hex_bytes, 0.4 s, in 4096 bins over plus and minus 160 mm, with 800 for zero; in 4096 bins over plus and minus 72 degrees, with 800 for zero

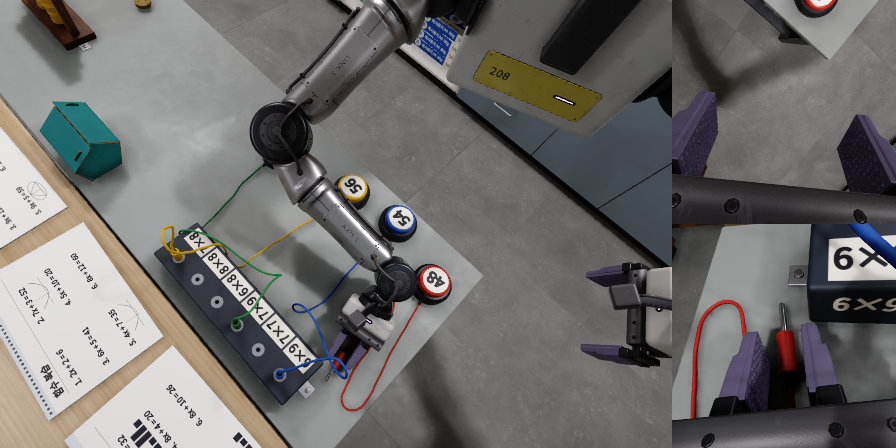R 110 749 83, -48 50 -72, -83 0 56, 28. L 430 484 111, -26 95 16, 30 -8 95, 94. Base. Camera 775, 11 90 42, 99 -13 0

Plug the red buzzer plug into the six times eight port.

7EB80080E800800800FFF800800800800800800000800800800
